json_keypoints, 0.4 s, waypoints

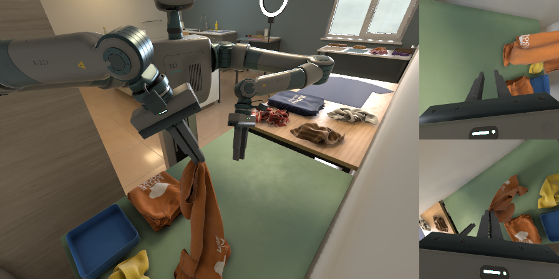R 606 -197 402, 12 36 -92, -31 -87 -38, 3. L 480 34 209, 34 -33 -88, 24 -87 43, 30. Base. Camera 931 -343 699, -72 40 -57, 51 86 -4
{"right": {"points": [591.0, -240.2, 512.8, 609.5, -186.9, 406.3, 602.4, -207.1, 397.4]}, "left": {"points": [439.2, 74.0, 314.8, 486.4, 12.3, 220.1, 474.4, 55.5, 198.9]}, "base": [0.0, 0.0, 0.000]}

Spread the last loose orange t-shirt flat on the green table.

{"right": {"points": [591.1, -241.3, 512.7, 609.9, -186.6, 406.8, 601.9, -209.3, 396.8]}, "left": {"points": [439.1, 73.2, 314.8, 486.3, 11.5, 220.1, 474.3, 54.7, 198.9]}, "base": [8.5, 16.2, 0.098]}
